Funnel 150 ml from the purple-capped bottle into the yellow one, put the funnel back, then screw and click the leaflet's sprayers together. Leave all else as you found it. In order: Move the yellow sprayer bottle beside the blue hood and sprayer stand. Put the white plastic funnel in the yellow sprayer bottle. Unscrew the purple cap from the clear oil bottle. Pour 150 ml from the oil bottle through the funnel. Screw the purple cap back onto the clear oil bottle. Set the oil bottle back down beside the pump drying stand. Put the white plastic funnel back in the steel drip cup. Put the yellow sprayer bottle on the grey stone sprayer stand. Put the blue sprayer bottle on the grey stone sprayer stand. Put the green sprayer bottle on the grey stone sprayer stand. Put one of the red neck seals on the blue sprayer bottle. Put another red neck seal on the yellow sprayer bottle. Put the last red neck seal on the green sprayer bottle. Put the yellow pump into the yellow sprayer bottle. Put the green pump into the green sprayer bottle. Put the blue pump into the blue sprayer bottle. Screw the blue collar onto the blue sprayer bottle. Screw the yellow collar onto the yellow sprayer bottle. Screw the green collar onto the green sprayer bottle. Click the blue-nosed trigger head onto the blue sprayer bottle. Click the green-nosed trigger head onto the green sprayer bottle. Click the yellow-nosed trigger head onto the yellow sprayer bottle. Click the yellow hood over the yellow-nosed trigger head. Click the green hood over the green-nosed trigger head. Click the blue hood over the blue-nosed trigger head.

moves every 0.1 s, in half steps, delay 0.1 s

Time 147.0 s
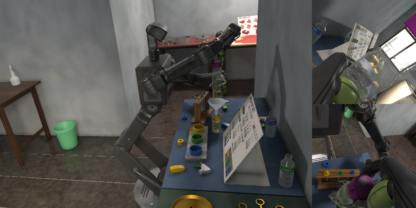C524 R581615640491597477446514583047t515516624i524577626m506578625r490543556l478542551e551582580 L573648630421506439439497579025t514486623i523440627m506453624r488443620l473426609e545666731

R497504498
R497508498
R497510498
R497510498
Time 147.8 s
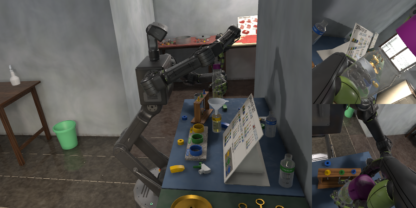C524 R580618639491597477446514583047t515516624i524577626m506578625r490543556l478542551e552584578 L573648630421506439439497579024t515486622i523440627m506453624r488443620l473426609e545666731

R493500488508500496500i498478494m500479493
R493504488520500492500
R493506488530500489500
R493506488531500487500
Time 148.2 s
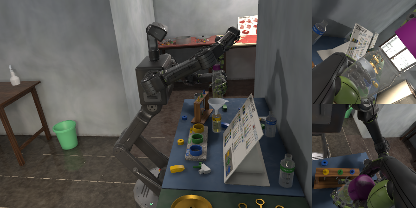C524 R579619637494599486446508584047t514515624i524577625m507578625r490543556l478542551e551585571 L573648630421506439439497579024t515486623i523440627m506452624r488443620l473426609e545666731

R495508494520500492500e495514458
R497508501509500497500
R499510504
R498514503
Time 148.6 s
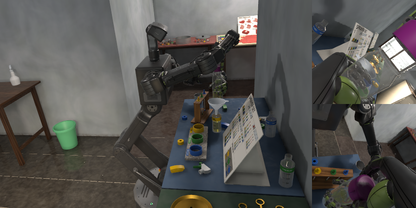C524 R579620637499600500446500584047t514515624i525576625m507578625r490543556l478542551e551588561 L573649630421506439439497579024t514486622i523440627m506452624r488443620l473426609e545666731

R497498498500500500500 L498498499500500500500
hold
hold
hold
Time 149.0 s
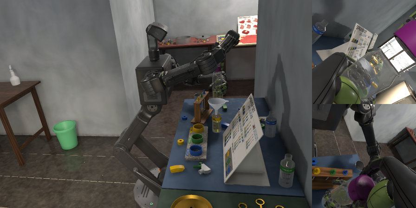C524 R579620637499600500446500584047t514515624i525576625m507578625r490543556l478542551e551588560 L573649630421505439439497579024t514486622i523440627m506452624r488443620l473426609e544667730

Rt505542487i497479495m499480494
R497498501
hold
R497490501498500499500
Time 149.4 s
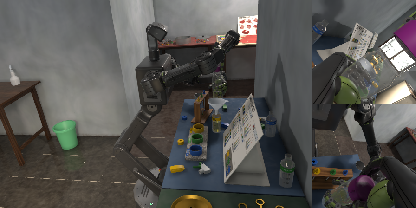C524 R579620637499600500446500584047t514515624i524576625m507578625r490543556l478542551e551588561 L573649630421505439439497579024t514486622i523440627m506452624r488443620l473426609e544666730

R497476501
R497468501
R497468501
R498476499t506543486
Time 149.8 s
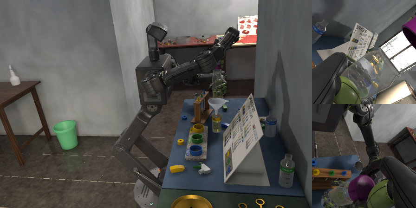C524 R579615637500600499446501584047t515515624i524576625m507578625r490543556l478542551e550586562 L573649630421505439439497579024t515486623i523440627m506453624r488443620l473426609e545666730

hold
R497496498
hold
hold
